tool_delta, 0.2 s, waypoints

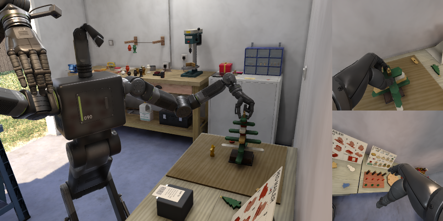R -309 136 616, 0 100 0, 60 0 -80, 96, tips 15 -12 123, 21 106 124, 4 106 125, -13 107 122, -28 104 102. L 384 485 1248, -21 86 -46, -91 0 41, 14, tips 16 -26 124, 15 -64 125, 7 -45 63, -10 -43 56, -22 -42 51. Base. Camera 739, -1 33 94, 100 4 0

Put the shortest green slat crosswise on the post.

R500500500500500500500 L498500503500500500486t500498499i500502500m500500501r500500500l500500500 B500500500
